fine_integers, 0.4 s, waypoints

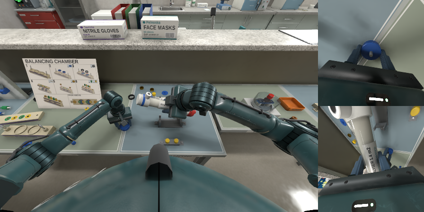R 442 -30 204, 52 41 -75, -84 13 -52, 39. L 464 194 16, 1 -1 -100, -31 95 -1, 54. Base. Head 0 48. Camera 108 0 573, 67 0 -74, 0 -100 0
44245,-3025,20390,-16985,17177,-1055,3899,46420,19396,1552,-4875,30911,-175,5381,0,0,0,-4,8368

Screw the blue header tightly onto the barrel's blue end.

44227,-3035,20447,-16989,17172,-1068,2907,46420,19394,3148,-4943,30910,-239,4842,0,7,0,-26,8360
